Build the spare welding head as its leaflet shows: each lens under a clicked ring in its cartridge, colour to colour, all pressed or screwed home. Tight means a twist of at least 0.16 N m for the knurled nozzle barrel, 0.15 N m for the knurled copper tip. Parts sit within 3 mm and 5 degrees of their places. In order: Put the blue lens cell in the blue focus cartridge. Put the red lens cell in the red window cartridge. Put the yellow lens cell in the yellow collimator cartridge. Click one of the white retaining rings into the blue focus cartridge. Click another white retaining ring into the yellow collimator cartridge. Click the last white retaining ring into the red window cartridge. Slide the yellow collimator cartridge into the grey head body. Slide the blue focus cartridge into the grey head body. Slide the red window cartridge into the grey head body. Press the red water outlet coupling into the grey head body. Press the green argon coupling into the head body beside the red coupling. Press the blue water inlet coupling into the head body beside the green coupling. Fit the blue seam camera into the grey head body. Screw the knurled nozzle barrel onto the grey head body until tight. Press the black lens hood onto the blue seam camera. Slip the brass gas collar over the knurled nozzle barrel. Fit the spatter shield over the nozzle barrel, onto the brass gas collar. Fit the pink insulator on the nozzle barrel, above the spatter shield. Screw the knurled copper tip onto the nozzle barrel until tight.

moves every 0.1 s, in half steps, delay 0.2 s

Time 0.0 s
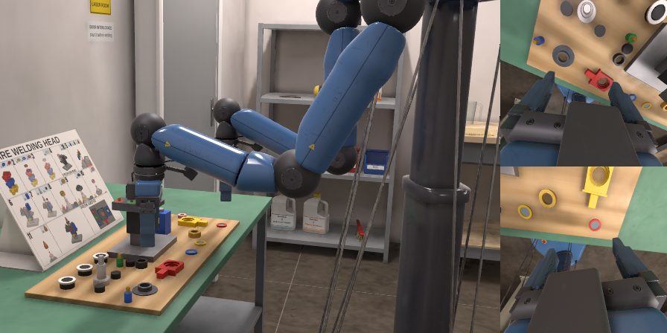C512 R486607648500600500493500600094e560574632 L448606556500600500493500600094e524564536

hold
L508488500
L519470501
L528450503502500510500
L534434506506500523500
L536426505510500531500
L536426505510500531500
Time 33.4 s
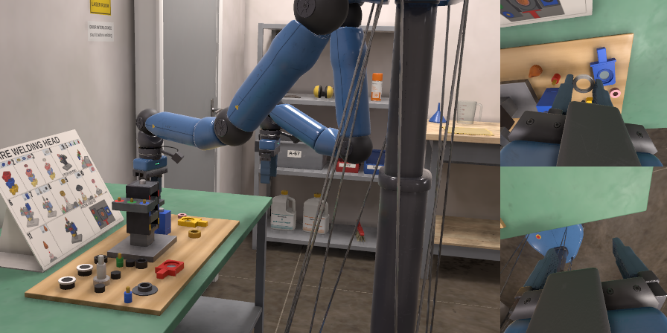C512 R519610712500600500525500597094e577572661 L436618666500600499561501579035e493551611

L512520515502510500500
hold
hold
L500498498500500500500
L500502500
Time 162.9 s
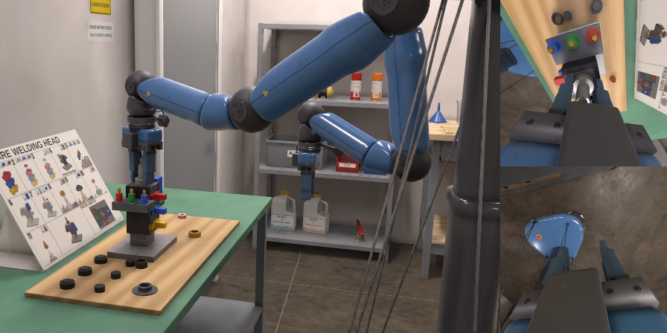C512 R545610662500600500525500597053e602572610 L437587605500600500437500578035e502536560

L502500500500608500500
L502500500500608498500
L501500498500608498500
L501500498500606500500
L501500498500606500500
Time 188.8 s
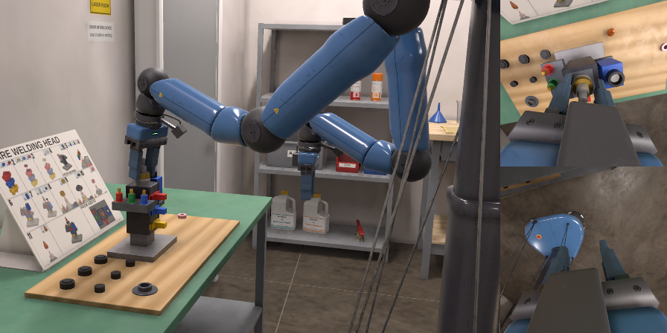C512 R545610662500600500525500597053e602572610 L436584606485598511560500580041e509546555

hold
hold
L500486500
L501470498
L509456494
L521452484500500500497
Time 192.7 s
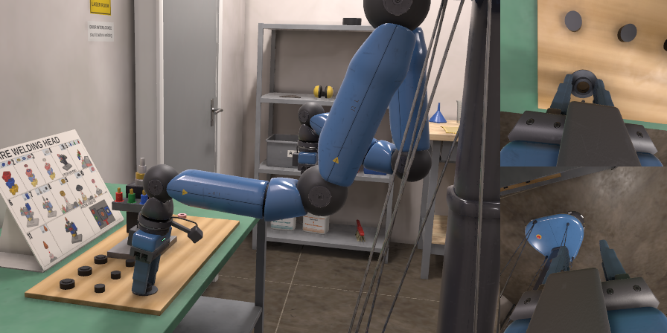C512 R545610661500600500525500597053e602572610 L447629543482598505525500597038e535569523

hold
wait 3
L500492500
L500480502
L498464517500502502500
L494450534500504500500
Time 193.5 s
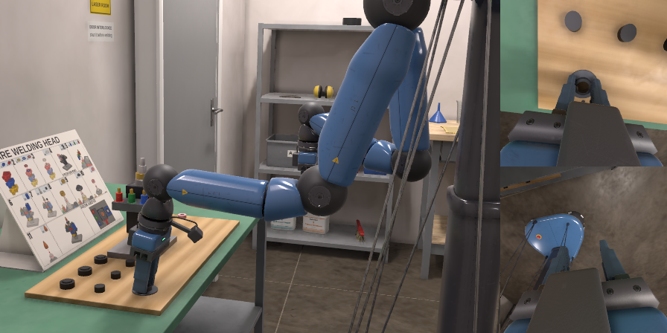C512 R545610661500600500525500597053e602572610 L447628543482598505525500597028e535569523

L491432548500506500500
L490420556500508500500
L489418561500508500500
L489416561500508498500
L491416560500508498500
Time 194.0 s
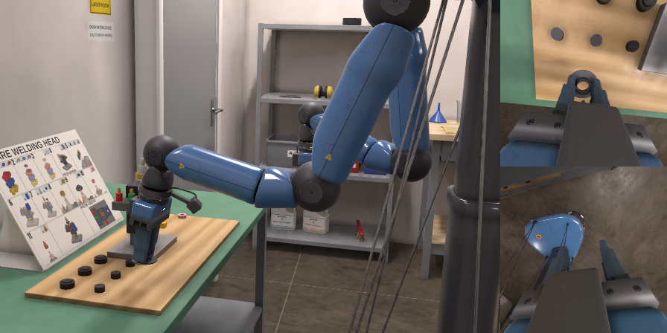C512 R545610662500600500525500597053e602572610 L445611555481598506530500595028e530567528

L489414561500508500500
L489414561500508500500
L491416560500508500500
L489418563500508500500
L488420565502510500500
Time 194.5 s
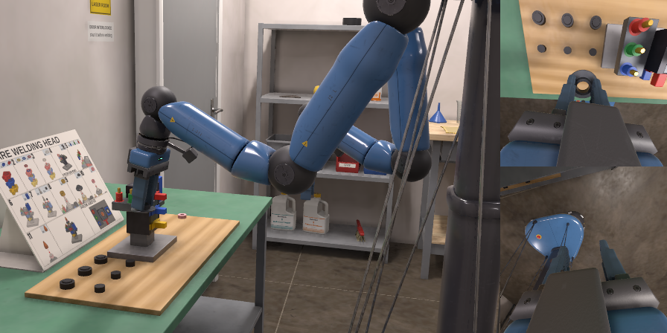C512 R545610661500600500525500597053e602572610 L442588572482598507537500593028e518560538

L488428573502510501500
L486440582501508504500
L484458591500508500500
L484474593500508498500
L489498571500506498500
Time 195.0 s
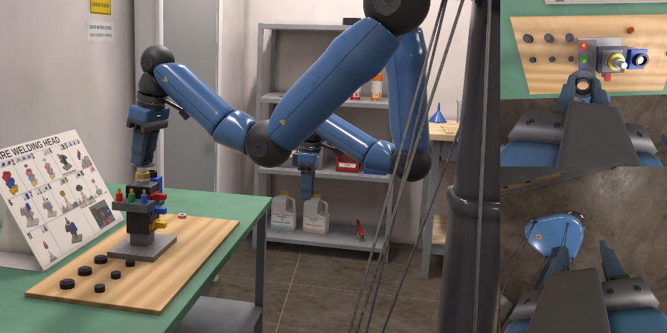C512 R545610661500600500525500597053e602572610 L438569592482598509545500589028e508547552

L492516543500504500500
L497514519
hold
L501500498
hold
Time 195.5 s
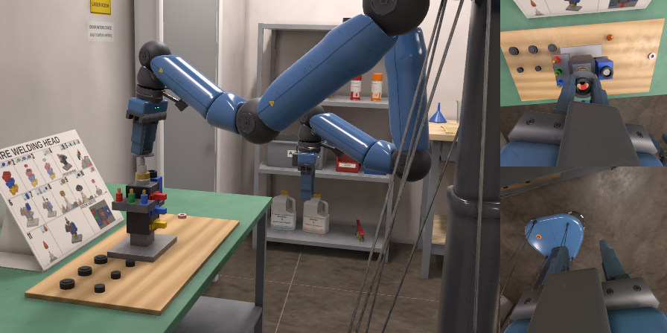C512 R545610662500600500525500597053e602572610 L436569606484598509548500587028e506542558

L500502500
L500520500
L500536500
L500532498
L500518498
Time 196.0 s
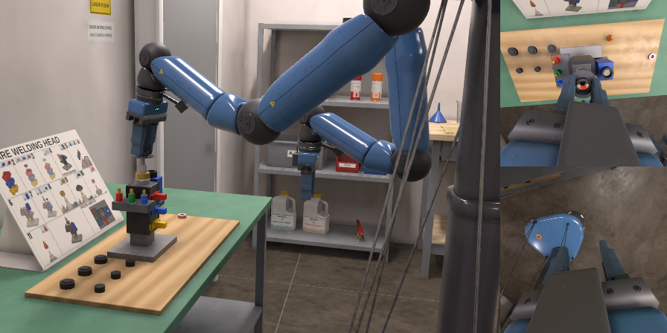C512 R545610662500600500525500597053e602572610 L436572606484598509549500587028e507543557

L500512500
L502510500
hold
hold
hold
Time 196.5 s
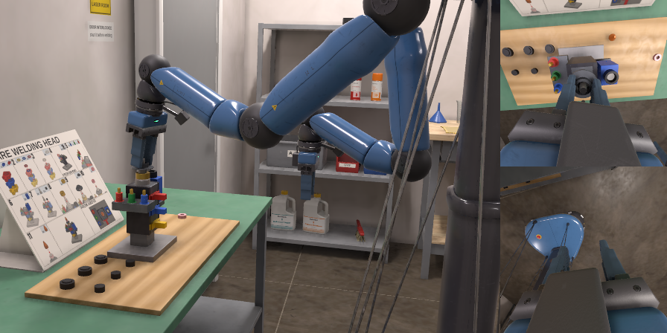C512 R545610662500600500525500597053e602572610 L436577606483598509549500587028e508544556

L500506500
L500514500
L502514500
L500510500502500500510
L500504500502500500509
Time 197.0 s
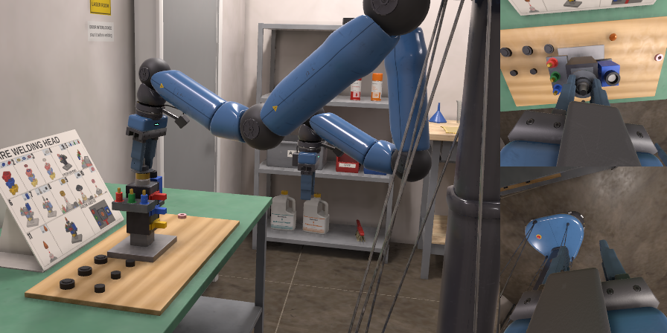C512 R545610662500600500525500597053e602572610 L436580606483598509549500587028e508545556

hold
hold
hold
hold
hold
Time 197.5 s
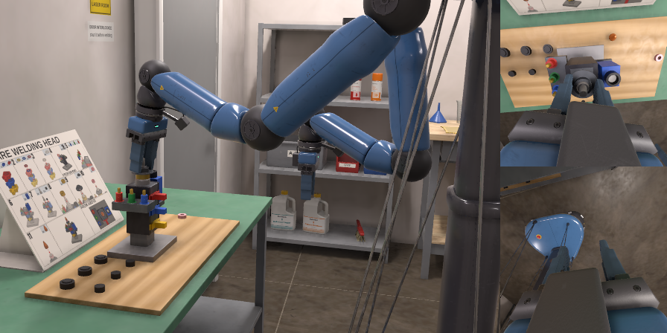C512 R545610661500600500525500597053e602572610 L436580606484598510549500587037e508545556

hold
L500490500
L501476498
L511458493
L524450481
L545466458501500504500
L560490435504498507500
L563516422506494509500
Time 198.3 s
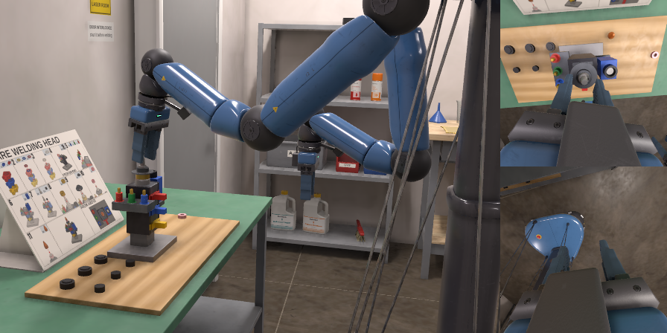C512 R545610662500600500525500597053e602572610 L440571603483598510549499587037e511548554

R496498499500500500482 L557530415506494509500
R472502503500500502500 L554538412503494505500
R444508508501502504500 L552538412500492502500
R419512512501504504500 L553538414500492500500
R403514514501504506500 L554540414498494500500
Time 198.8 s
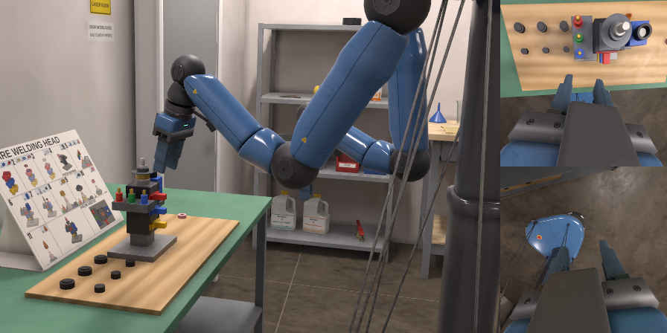C512 R541610662499600500525500597044e599573614 L456577581475596514544499590037e529565537

R396514514501504506500 L554540414497494497500
R396512514502504508500 L556538411497492495500
R396512514502504508500 L556538411494492493500
R396512514502504508500 L556538413494492493500
R396512514502504508500 L556538413494494491500
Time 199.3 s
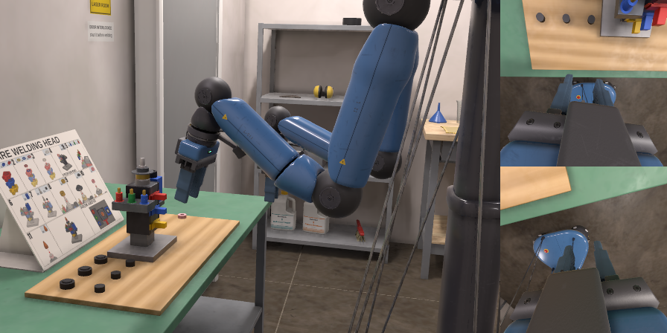C512 R513614666494600502529500596035e582573626 L470587557476597510538499592037e549573523

R396514514502506508500 L558538413493494489500
R397514516504506507500 L558538413495492487500
R397512516504504507500 L558536411495492487500
R396512514502504508500 L558536411495494487500
R396512514502504508500 L558538413494494485500
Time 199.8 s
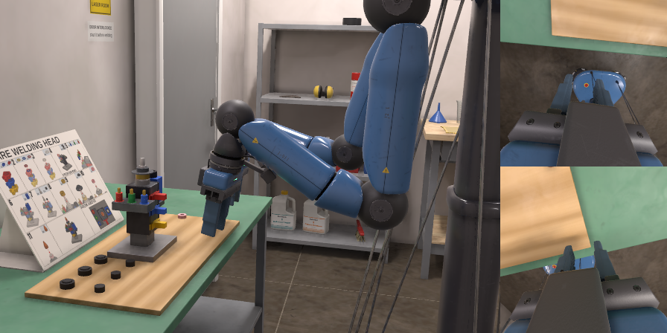C512 R485618670488599504533500594035e561568635 L486598532485599505532500595037e568574517

R397512516501504506500 L557538415494492485500
R403514514501504506500 L555536418496492484500
R426520510501504506500 L546530430497494488500
R456524507 L534522448
R481516505503500503500 L519512470497498497500
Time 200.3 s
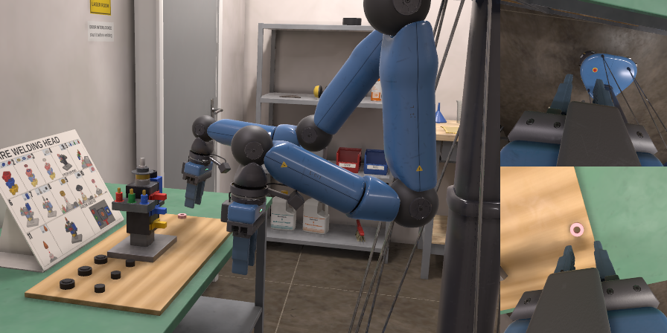C512 R457622674484598506537500593035e540556641 L501608509498600501526499597037e579572520

hold
hold
L500500500500500500500
hold
R500502500
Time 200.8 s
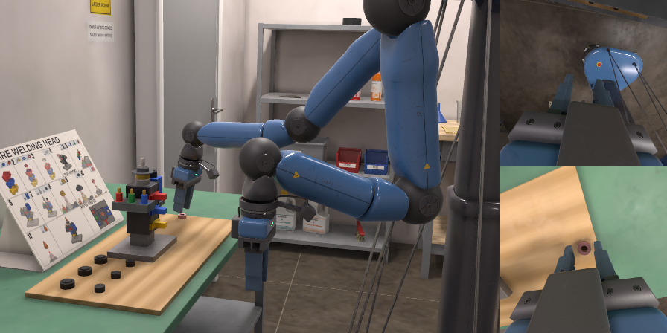C512 R453625674482598508537500593035e537555642 L505610504500600500525500597037e580572521

R498512500
R498520500 L500498500
R498518500
R500512500
R500506500
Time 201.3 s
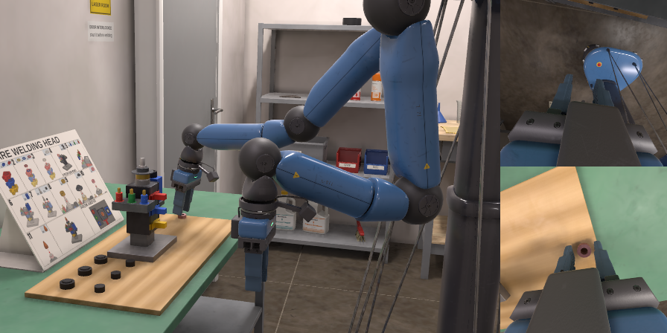C512 R453628675482598507537500593035e536554642 L505610504500600500525500597037e580572521

R500504500
hold
hold
R500500500500500500465
hold
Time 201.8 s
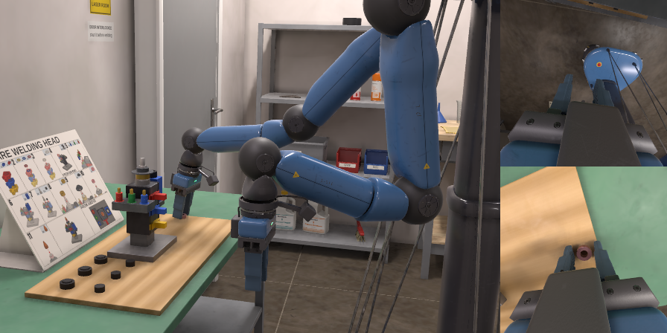C512 R453630675482598508537500593035e536553642 L505610504500600500525500597037e580572521

hold
hold
hold
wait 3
R500490500
R499480496
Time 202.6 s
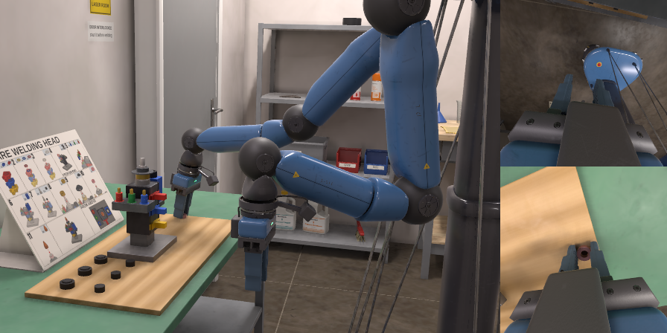C512 R453630675482598508537500593024e536553642 L505610504500600500525500597037e580572521

R495464481500496500500
R492450461500490500500
R488432445500486500500
R484420436498484499500
R482414430498484499500
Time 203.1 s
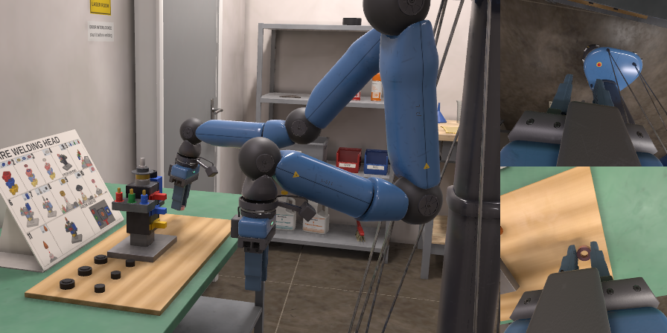C512 R451618667481598507531500595024e538556639 L505610504500600500525500597037e580572521

R482414430500484500500
R483416432500484500500
R483416432500482498500
R483414432500482498500
R483414432500484500500
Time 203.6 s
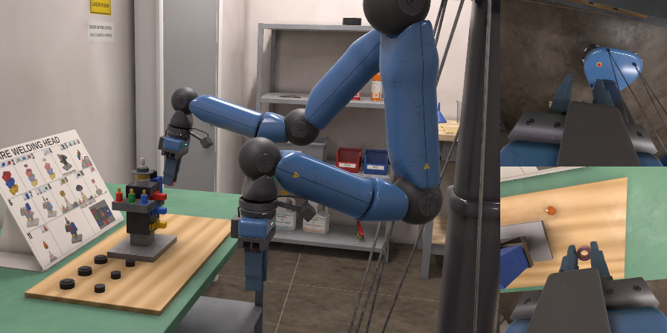C512 R446595648481598503516500599024e534554632 L505610504500600500525500597037e580572521

R482416430498484500500 L500500500
R481420426498482500500
R479428419500482500500
R479442410500482500500
R477460403500482498500
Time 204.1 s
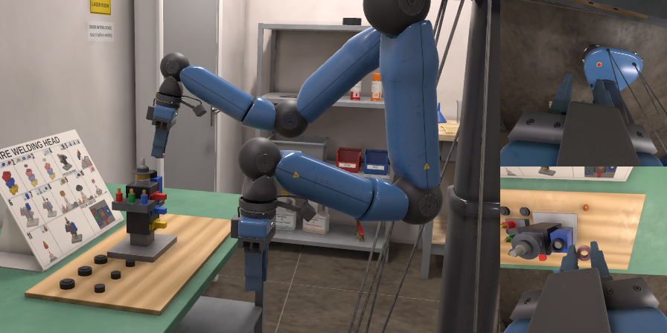C512 R441572628480598500500500600024e525547625 L505610504500600500525500597037e580572521

R475478403500484500500
R480500422500488500500
R489518449498492500500
R497514478498496500500
R499504496
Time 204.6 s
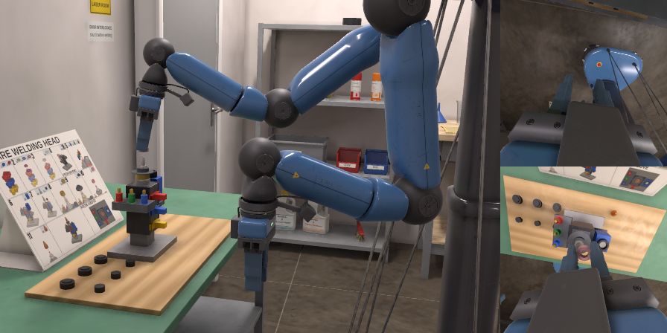C512 R435569606481598497486500599024e520541615 L505610504500600500525500597037e580572521

hold
hold
R500502500
R502506500
R502510500
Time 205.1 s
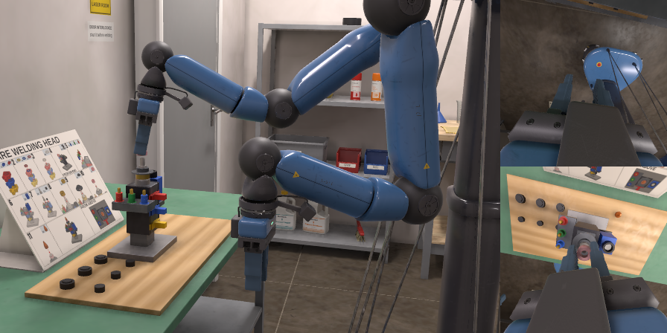C512 R435570605481598497486500599024e520541615 L505610504500600500525500597037e580572521

R500512500
R500512500
R500510500
hold
R500502500
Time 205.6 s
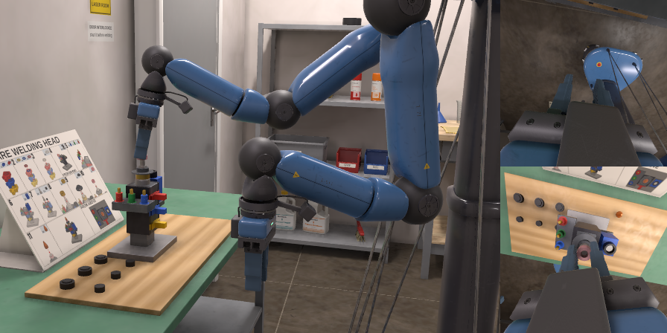C512 R435573605481598497486500599024e521542615 L505610504500600500525500597037e580572521

hold
hold
R500508500
R500516500
R500516500
R500508500500500502510
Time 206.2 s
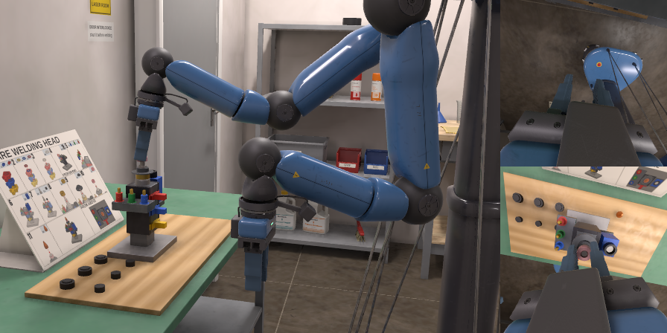C512 R435574605481598497486500599024e521543615 L505610504500600500525500597037e580572521

R500502500500500502508
hold
hold
hold
hold
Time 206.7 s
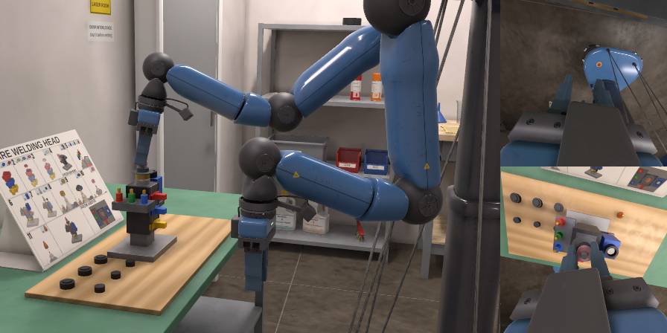C512 R435576605480598497486500599034e522544615 L505610504500600500525500597037e580572521

hold
hold
hold
hold
hold
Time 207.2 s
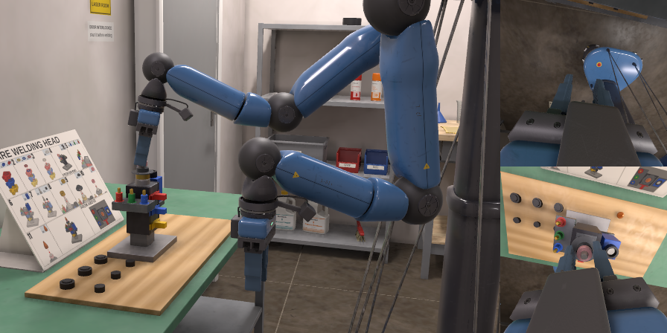C512 R435576605480598497486500599032e522544615 L505610504500600500525500597037e580572521

R500488500
R500476500
R500468500
R500466500
R500468500
R500472500
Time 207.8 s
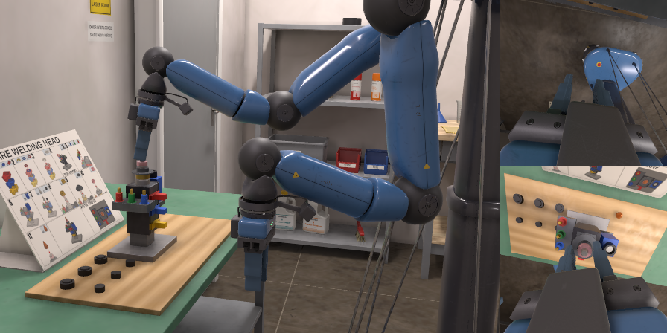C512 R435571605480598497486500599032e520542615 L505610504500600500525500597037e580572521

R502484500
hold
hold
R500500502
hold
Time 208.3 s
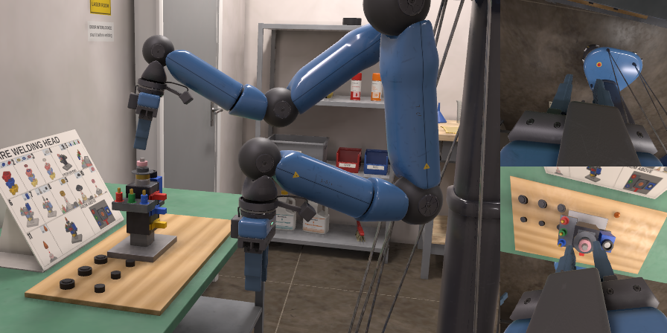C512 R435566605480598497486500599032e520541614 L505610504500600500525500597037e580572521

hold
B501499500
B507499500
B514500500
R496502501500500498500 B521500500
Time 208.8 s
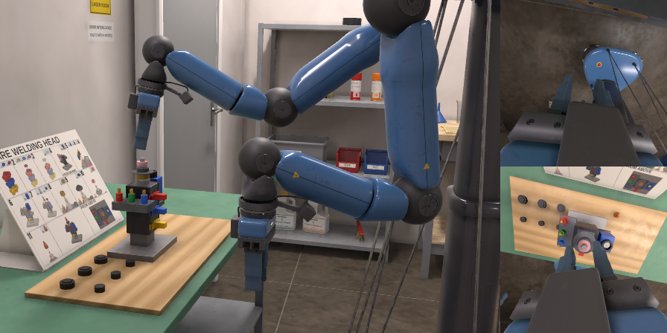C512 R435566606480598497486500599032e518541615 L504610504500600500525500597037e579572522

B526500500
B530500500
B531500500
B530499501
B526499501
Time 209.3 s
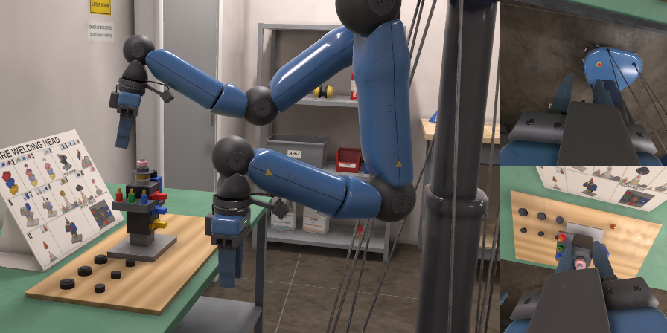C512 R420566609481598497486500599032e504540619 L489610508500600500525500597037e565572526

B522500500
B516500500
B508500500
hold
hold
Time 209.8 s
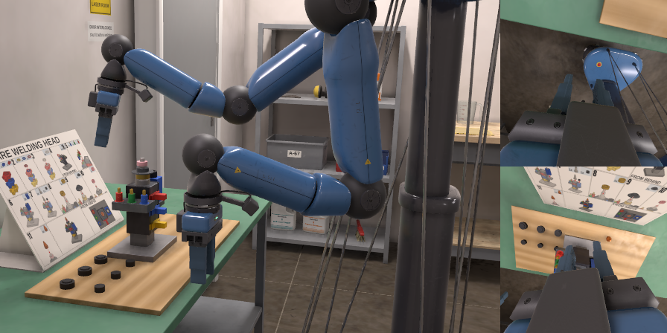C512 R409566612481598497486500599032e494540621 L479610511500600500525500597037e555572528

hold
hold
hold
hold
R505528513501488498500
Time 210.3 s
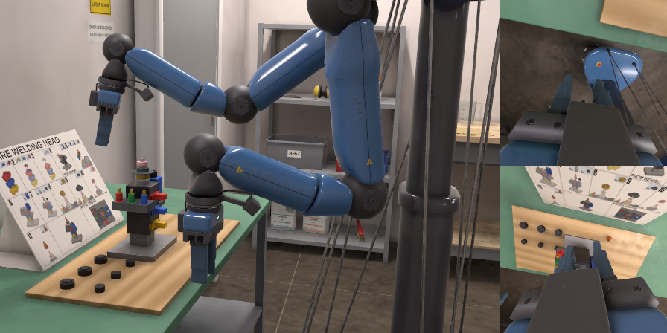C512 R411566612481598497486500599032e494540621 L480610511500600500525500597037e555572528

R515554525500476494500
R521574536502468491500
R523584544504460493500
R524592547504458491500
R524594547504458491500
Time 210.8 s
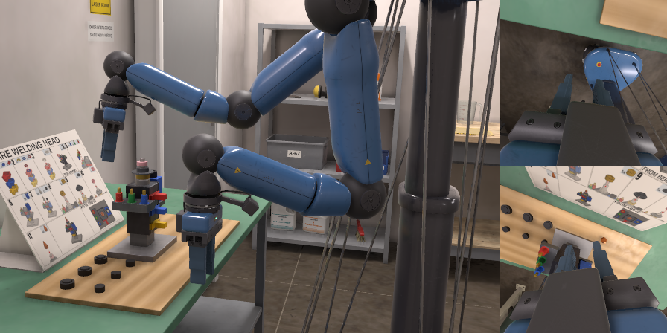C512 R414581619488599495463500593032e498545626 L480610511500600500525500597037e555572528

R522594546506458492500
R523594548506460492500
R524592547506460492500
R524588545507460494500
R516574531505470497500
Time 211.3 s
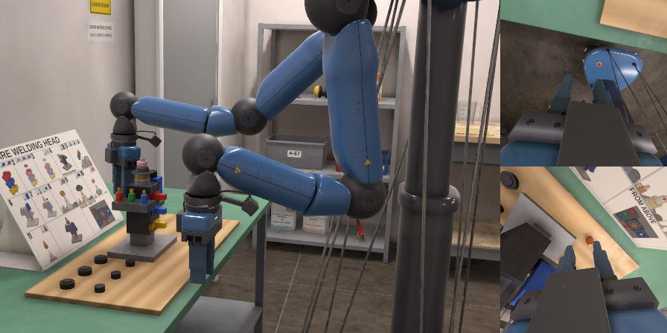C512 R421608632498600497430501571032e502549631 L480610511500600500525500597037e555572528

R509556518504484499500
R504528509
R500508502502498500500
hold
hold
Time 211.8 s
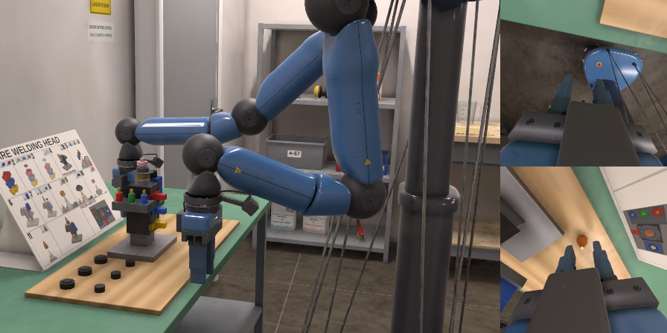C512 R423621638500600500419500559032e502549633 L480610511500600500525500597037e555572528

hold
hold
hold
R500498498
hold
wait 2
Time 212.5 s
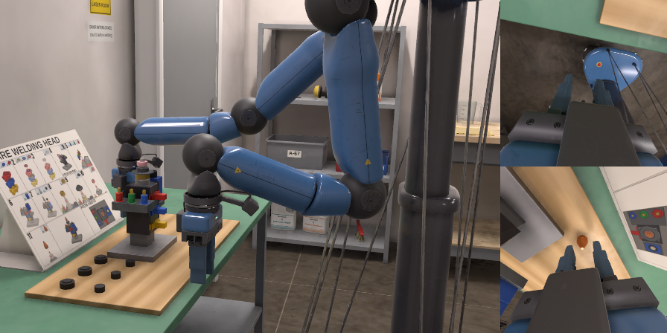C512 R423620637501600500419500559032e501548632 L480610511500600500525500597037e555572528

R504502501
R506508500
R506526500
R504540499
R500536500
R500526500499500502500
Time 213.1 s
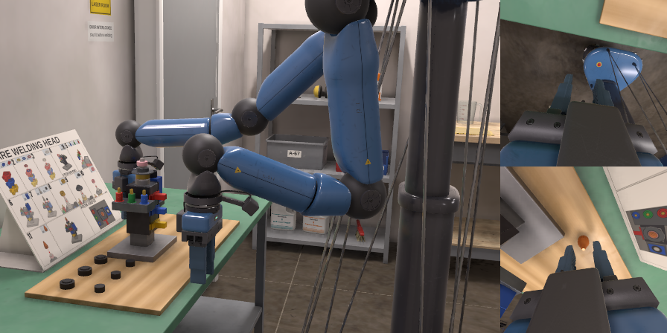C512 R424624637501600500419500559032e501548632 L480610511500600500525500597037e555572528

R498514500
R500510500
hold
hold
R500498500500500500468
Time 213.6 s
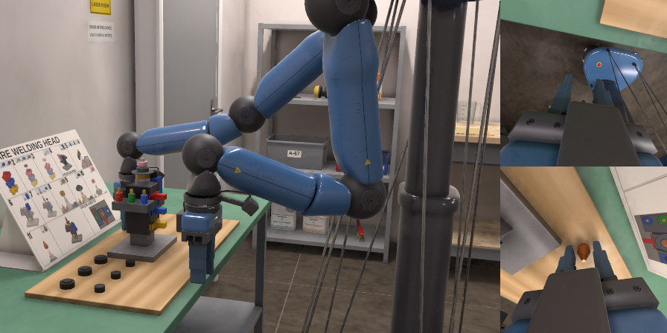C512 R424630637500600500419500559032e500547633 L480610511500600500525500597037e555572528

hold
hold
hold
hold
hold
hold
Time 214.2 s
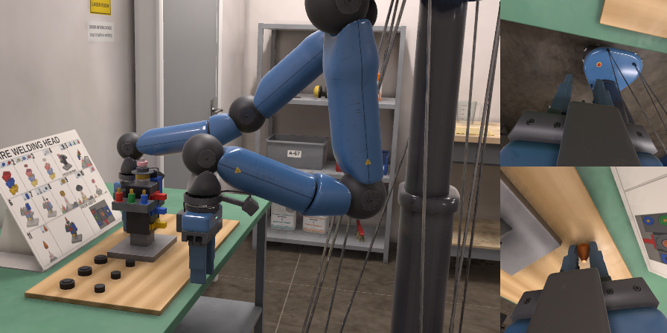C512 R424630637500600500419500559021e500547633 L480610511500600500525500597037e555572528

hold
R500492500
R500484502
R495474514
R490466525
R485456537
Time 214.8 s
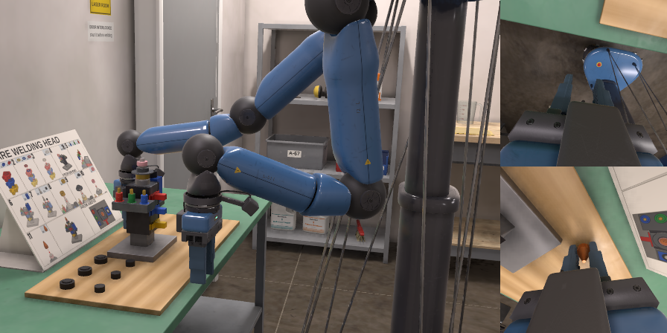C512 R424627638500600500419500559021e501548633 L480610511500600500525500597037e555572528

R483450546
R483456539
R488468528
R495484514
hold
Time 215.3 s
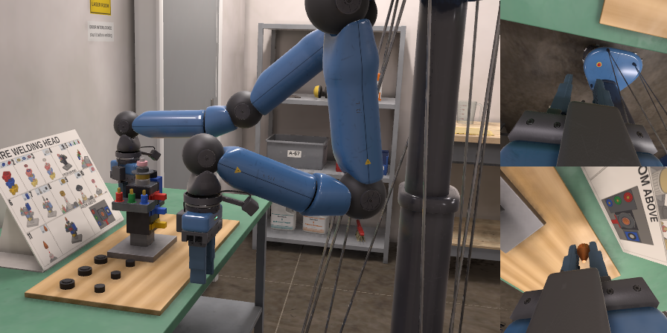C512 R419616648500600499419500559021e498544638 L480610511500600500525500597037e555572528

R500498500
hold
B499500500
B491497500
B477492500
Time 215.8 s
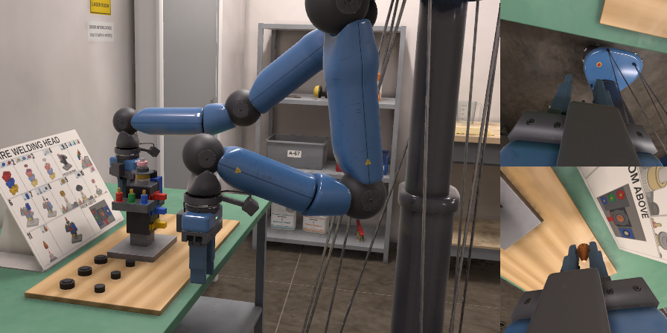C512 R419615649500600500419500559021e498544638 L480610511500600500525500597037e555572528

B463488500
B455485500
B454485500
R508494500 B460487500
B473491500
